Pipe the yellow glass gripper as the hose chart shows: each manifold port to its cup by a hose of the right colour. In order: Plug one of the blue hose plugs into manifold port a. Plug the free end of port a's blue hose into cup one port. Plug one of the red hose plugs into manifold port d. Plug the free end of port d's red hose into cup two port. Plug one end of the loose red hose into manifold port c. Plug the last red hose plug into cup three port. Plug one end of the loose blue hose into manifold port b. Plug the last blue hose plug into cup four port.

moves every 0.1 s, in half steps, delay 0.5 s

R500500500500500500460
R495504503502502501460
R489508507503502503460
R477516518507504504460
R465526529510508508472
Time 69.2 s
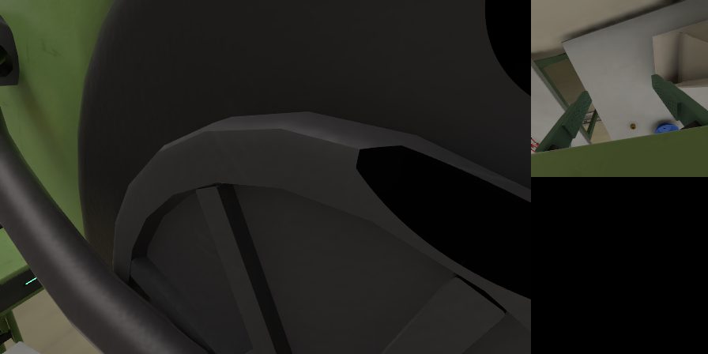C523 R504570263500600500449500414104e420472335

R450532538515512511500
R438540549518516514500
R431540557520518517500
R432536560520516517500
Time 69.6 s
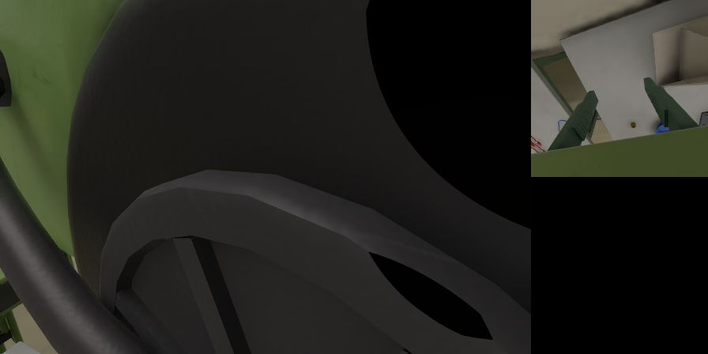C523 R502572265498600503448502415064e420472335

R436532555520514517500
R445524547516514516500
R461516536511510512500
R475508524508506507500
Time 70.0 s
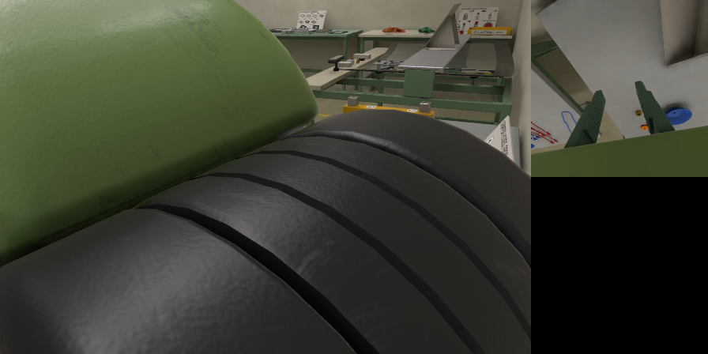C523 R488581276489598516438506422050e417469335

R486504512
hold
hold
hold
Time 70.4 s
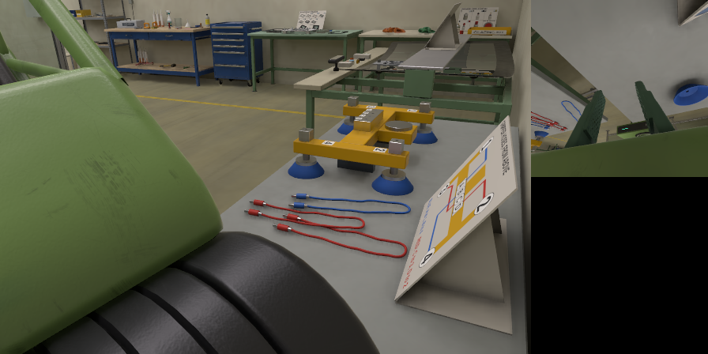C523 R477586286481594528430507429050e415468335

B500501501
B500505507
B500513517
B500523529
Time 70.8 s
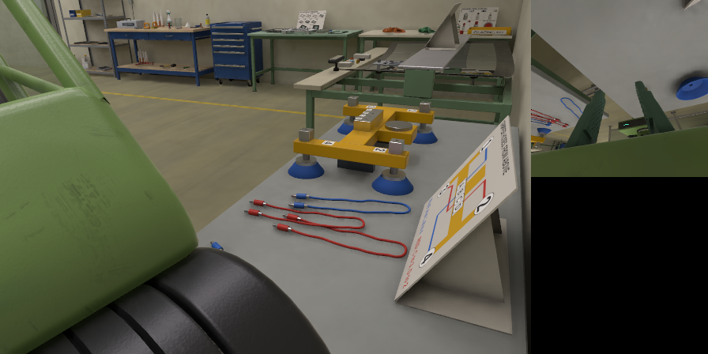C523 R475587288480593530429508430050e414468335

B500532540
B501539550
B503544558
B506549565
B509552570
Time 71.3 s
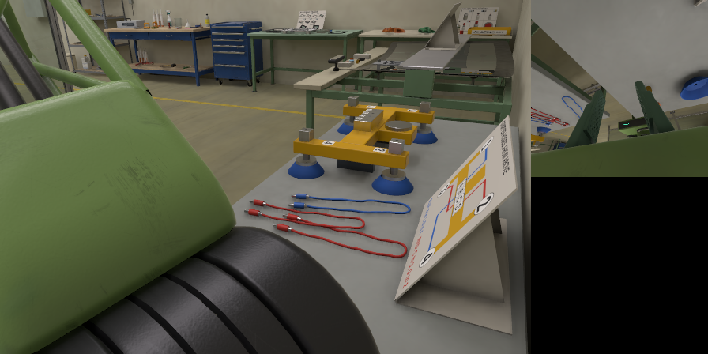C523 R479587293480593530431508428050e418468339

B511553573
B514553575
B517551576
B519547574
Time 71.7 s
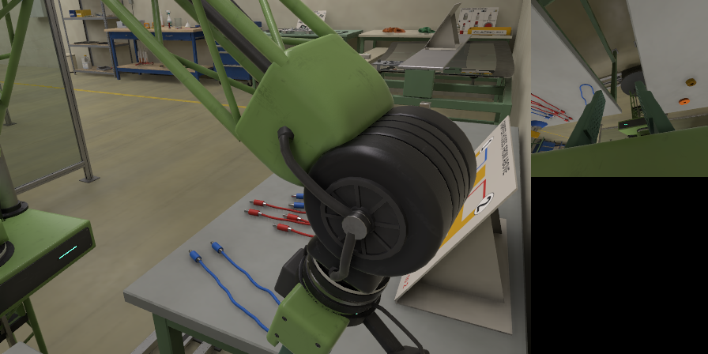C523 R509587341475593526444508417050e444468381

B520542570
B520536565
B519530558
B517525550
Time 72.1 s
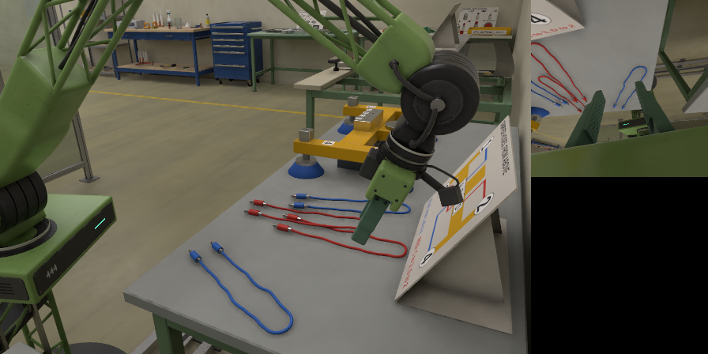C523 R536587398470593520462508408050e462468418

B514519540
B511513530
B507508518
B502503507
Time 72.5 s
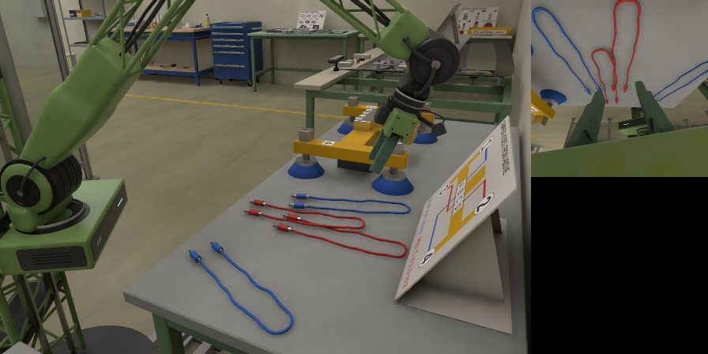C523 R556587468466593512485507401050e481468474

hold
hold
hold
hold
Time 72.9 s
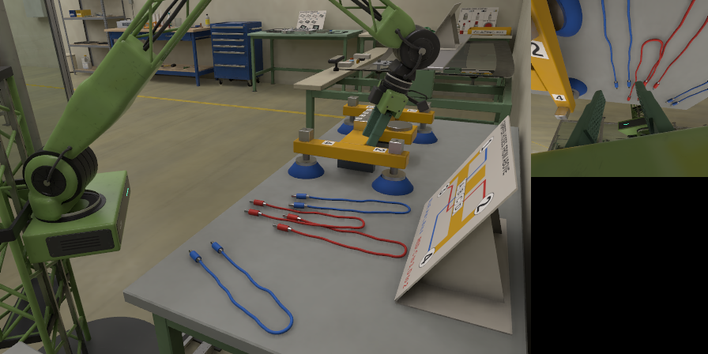C523 R561587500465593508496507400050e485468494

hold
R491508503501502504500
R479516506499504508500
R463530511499508515500
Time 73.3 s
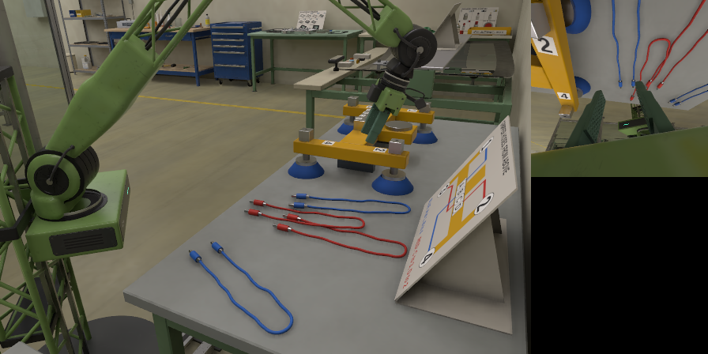C523 R561587501465593508497508400050e484468494

R443542515501510521500
R429554519501512528500
R419562522500514532500
R419568522498516533500
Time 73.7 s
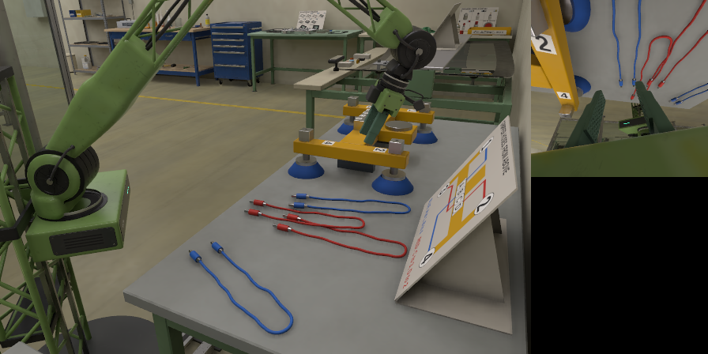C523 R559589502462592509495508400050e485468494

R424570519498514531500
R441570514498510525500
R459566510499506516500
R477550505499504508500
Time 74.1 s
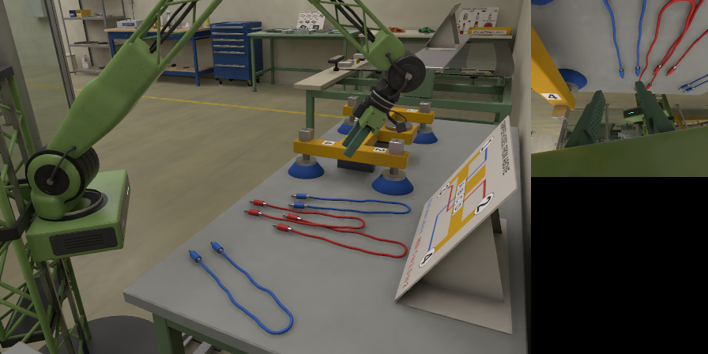C523 R543600506446583513485506401050e490473495

R491530503
R497514501
hold
R500500500500500500500
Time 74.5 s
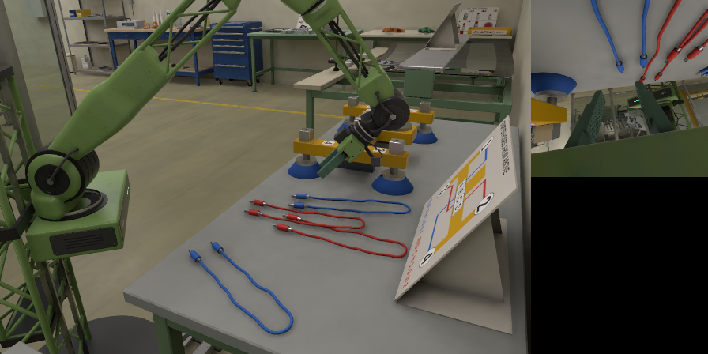C523 R531614509433572517476501403050e496480496

hold
R500500500500500500482
R496502499
R491508501499498502500
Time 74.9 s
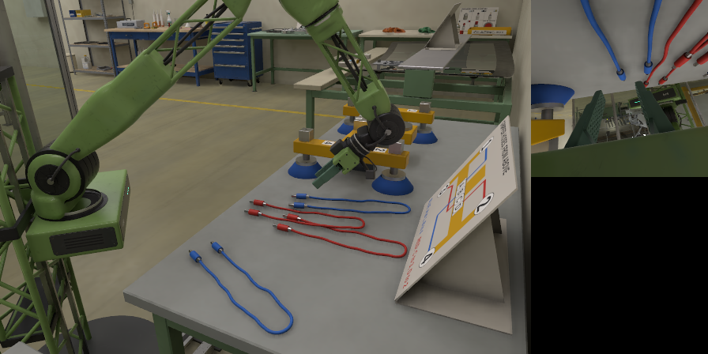C523 R529620510432571518475500403050e500484496

R482514503
R473522504501496503500
R465528503501494503500
R463534505499494502500
R467534504499496502500
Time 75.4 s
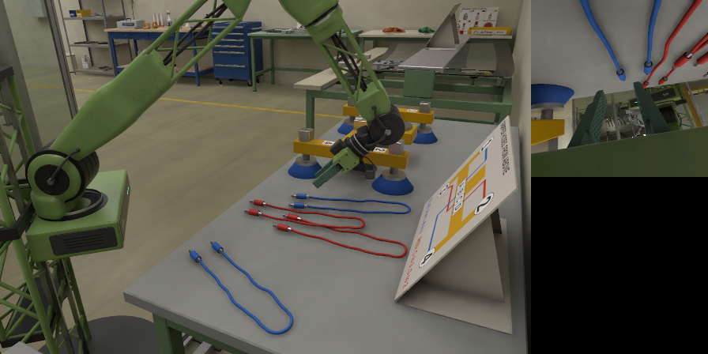C523 R528620510432571518475500403040e500484496

R474530502
R485522501
R491512501
hold
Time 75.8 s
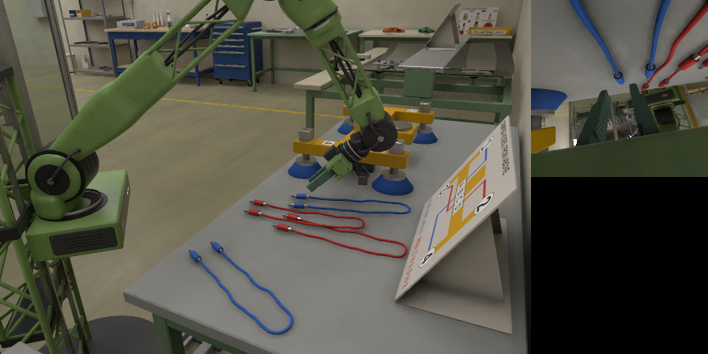C523 R523625510430569516478500402032e501486498

hold
hold
hold
R500502500502498501496
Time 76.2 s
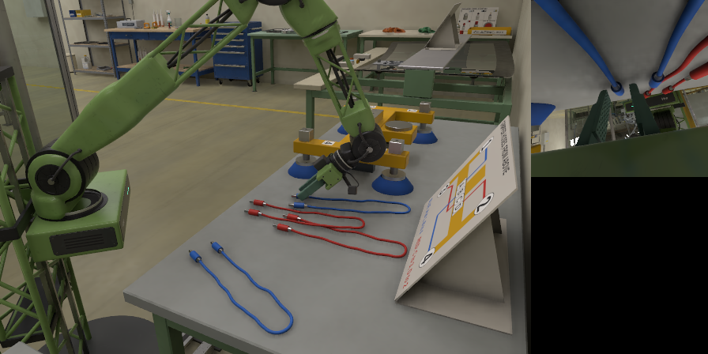C523 R517631511429569514480500402032e503488499

R503504499502498501492
hold
R500500500
R500500500500500500476
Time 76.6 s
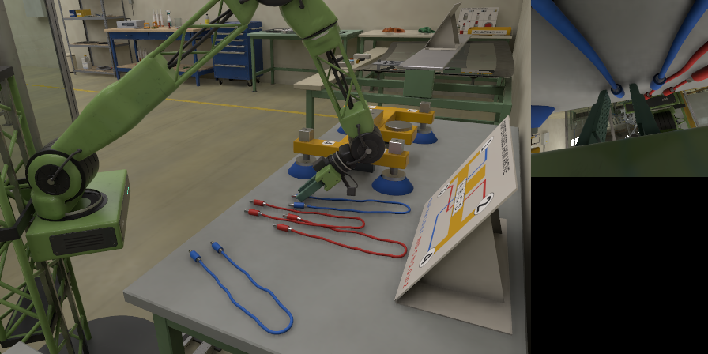C523 R517632511429569514480500402032e503488499

hold
hold
hold
hold
